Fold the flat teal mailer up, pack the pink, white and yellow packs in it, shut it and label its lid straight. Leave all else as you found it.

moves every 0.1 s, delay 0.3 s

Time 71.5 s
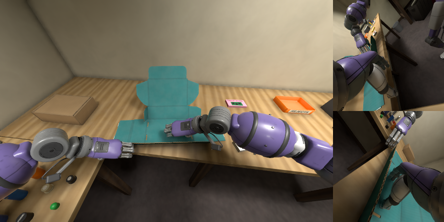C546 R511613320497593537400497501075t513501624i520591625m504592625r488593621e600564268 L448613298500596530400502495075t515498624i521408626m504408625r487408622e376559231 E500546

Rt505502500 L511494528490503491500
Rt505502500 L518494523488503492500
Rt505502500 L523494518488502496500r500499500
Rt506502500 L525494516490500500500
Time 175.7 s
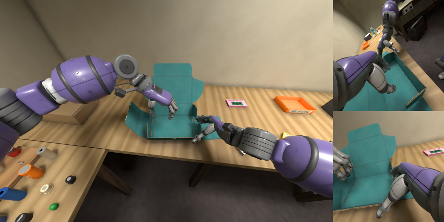C546 R529601320431570518531506595096t515484621i521611621m504611623r487611619e615558243 L493584326502600499400503510050t515485624i521421626m504421625r488421621e408543290 E500546

R500501498 L497498500500500499500
L478491503500500494500
L457485506499501488500
L443489508498501484500
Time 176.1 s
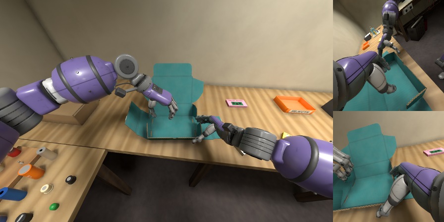C546 R529601320431570518531506595096t515483620i521611621m504611623r487611619e615558243 L493584326503600499400503510050t515486624i521421626m504421625r488421621e408543290 E500546

L439495508497501482500
L440500508498501482500e474509471
L439500508498501482500e480506476
L440500508498502483500e488506484
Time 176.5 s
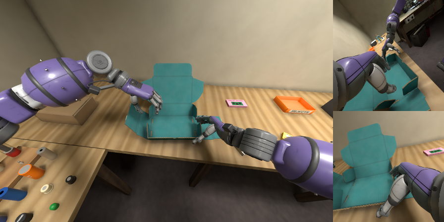C546 R530601320431570518531506595096t515483620i521611621m504611623r487611619e615558243 L476580328520598498402520510050t515486624i521421626m504421625r488420621e398545282 E500546

L445506508498502484500e496509491
L457523507498501488500
L473537504498501492500
L494543500
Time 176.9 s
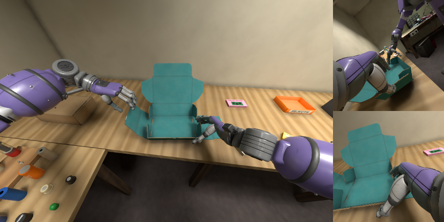C546 R529601320431570518531507595096t515483620i521611621m504611623r487611619e615558243 L452579331544590495411544511050t515486624i521421626m504421625r488420621e389549271 E500546

L507537499500500499500
L509522499
hold
hold
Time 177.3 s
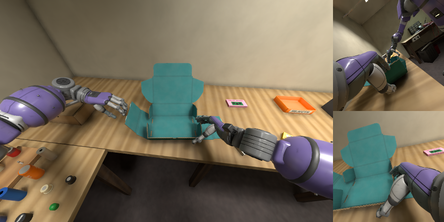C546 R529601320431570518531507595096t515483620i521611621m504611623r487611619e615558243 L444592332553584493416554511050t515486624i521421626m504421625r488421621e392555271 E500546

hold
hold
hold
R500500499
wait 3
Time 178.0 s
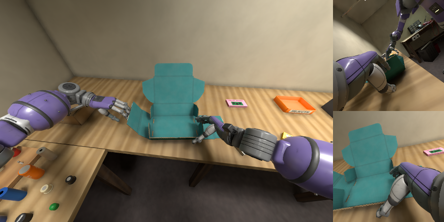C546 R529601320431570518531507595096t515483620i521611621m504611623r487611619e615558243 L446596332553585493416553511050t515486624i521421626m504421625r488420621e393558271 E500546

R501495500t500496497i500504497m500504497r500504498 L498486500500499505500t500498500i500503500m500503500r500502500
R501489500t500492495i500510493m500510493r500510494 L497471500500497510500t500493500i500504500m500501500e486479495
R502483500t501486492i500514490m500515490r500513490 L498457500501495514500t500498500i500502500m500501500e483470494
R502481500t497485489i500515488m500512490r500514488 L504457498500495515500t500494499i500504499m500502500e487471496
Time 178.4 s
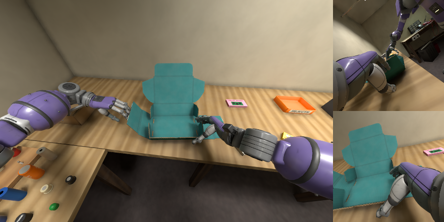C546 R529601319431570518531507595096t515483620i521611621m504611623r487612619e615558243 L446596332553585493416553511050t515486624i521421626m504421625r488421621e393558271 E500546

R502479503500499500500t500490491m500510492r500510492 L522467499501495515500t500502500i500499500m500501500e495478502
R502481506499498500500i500505496 L540484499500496513500e504488510
R503488513499497500500t501499498m500503498 L552496499500497511500e511495516
R503494520499496500500 L556499498500497510500e516496521
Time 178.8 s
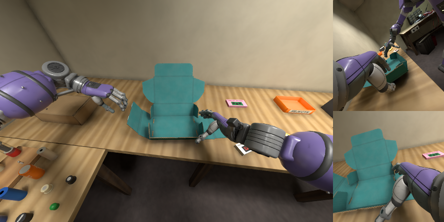C546 R530594320431570518531506595096t514466610i521627609m504626611r487627607e616555243 L446580332535594497407535506041t515480624i521425625m504423625r488422621e387548269 E500546

R502499522499495501500 L555501498501497509500e519496523
R502502523499494501500 L554501498501496509500
R502503523499494500500 L555502498501496509500
R502503523500495500500 L554504499501497509500
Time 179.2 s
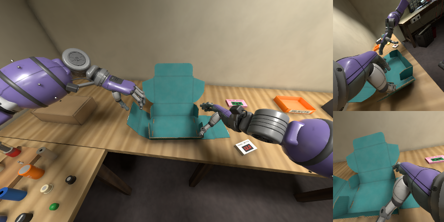C546 R531589326430570513526508596096t515464606i521630607m504631608r487631605e616552247 L468578332518598498402518501045t515483624i521423626m504423625r488422621e393543277 E500546

R502504522499495500500 L546515499500498508500
R502504522499495501500 L537527499500498506500
R502503520499496500500 L520540499500498503500e515513506
R501502516500497500500 L506548499e506518499
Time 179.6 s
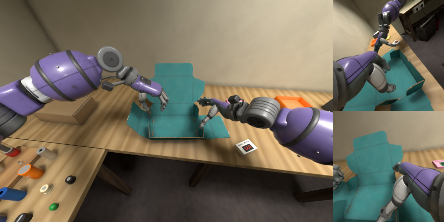C546 R532590334429570507519509598096t515464606i521630607m504631608r487631605e614553251 L487579331506600500400506497045t515483624i521423626m504423625r488422621e402542286 E500546

R501501510500498500500 L500552499e503522495
L499550500e504523495
L500540500
R500500500 L500531500
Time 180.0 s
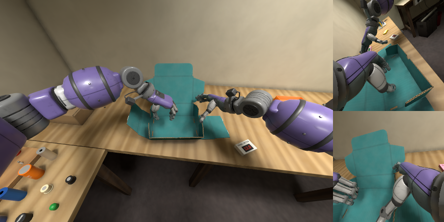C546 R532592342428570502513510599096t515464606i521630607m504631608r487631605e611555257 L495596331502600499400502495045t515483624i521423626m504423625r488422621e410547290 E500546

L500520500
L499515500
L500511500
L499514499
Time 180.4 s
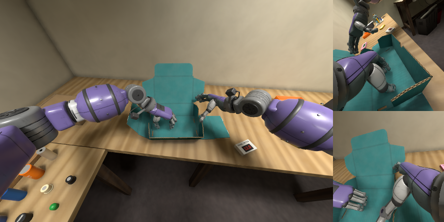C546 R532592342428570501512511599096t515464606i521630607m504631608r487631605e611555258 L495612331502600500400502495045t515483624i521423626m504423625r488422621e411555288 E500546

L499515499
Lt499498501
hold
hold
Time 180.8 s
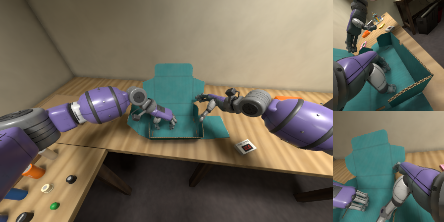C546 R532592342428570502512510599096t515464606i521630607m504631608r487631605e611555258 L495613332501600500400501495047t516485624i521423625m504423625r488422621e412556289 E500546

Lt499496500i500502500
Lt500492500i500505500m500502500
R500500503 Lt500489499i500506499m500503500
hold
Lt500490499i500504499
Lt499493500i499500500m500499500
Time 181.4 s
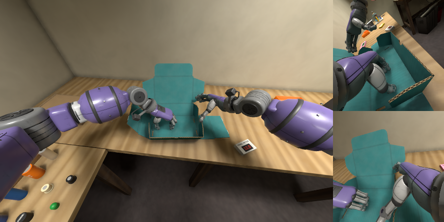C546 R532592342428570502512511599096t515464606i521630607m504631608r487631605e611555258 L495613332501600500400501495046t516485624i521423626m504424625r488422621e413556289 E500546

Lt499495500i500498500
Lt499496500
R500505500 Lt499497501i500497501
R499511497501501500500 Lt499498501m500498501
R498516494 Li500497501
R497516493
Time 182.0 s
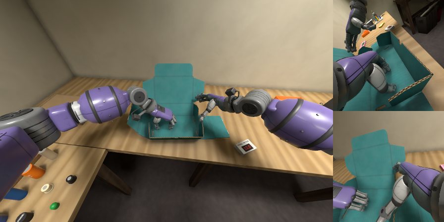C546 R532592342428570502512510599096t515464606i521630607m504631608r487631605e611555258 L495613332500600500400500495042t516483624i521427624m504425625r488422621e413556289 E500546

R496512494 Lt499498500
R496509495
R497505495 Lt499499500
R497503494
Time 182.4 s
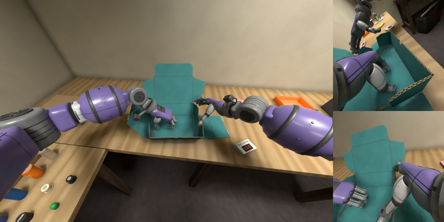C546 R532597340429570503513509599096t515464606i521630607m504631608r487631605e611557256 L495613332500600500400500495042t516483624i521427625m504425625r488422621e413556289 E500546

R498501493
R499501492499499500500m501499501
R500501492m501498501
R499502491i499499501
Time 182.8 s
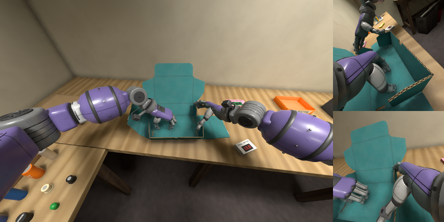C546 R530599337429570503513509599096t515464606i522631607m504631608r487631605e611558255 L495613332501600500400501495042t516484624i521428625m504425625r488422621e412556289 E500546

R499502492499499500500i498498501
R499502493m501498501
R499503493m501498501
R499504492
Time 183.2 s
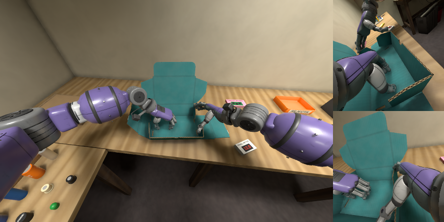C546 R530599333429570503513509599096t515464606i522631607m504631608r487631605e612557253 L495613332501600500400501495042t516484624i521428625m504425625r488422621e412556289 E500546

R499504492498499501500m501497501
R499505493i497499500
R499506494
R499506494
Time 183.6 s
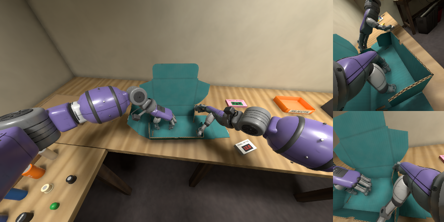C546 R530599330429570502512509599096t515464606i522630607m504631608r487631605e613557251 L495613332501600500400501495042t516484624i521428625m504425625r488422621e412556289 E500546

R498507495499501499500
R496508497502503499500i496498501e499505498
R495509499504505499500m501499502e497509497
R495509500504506499500i495496503
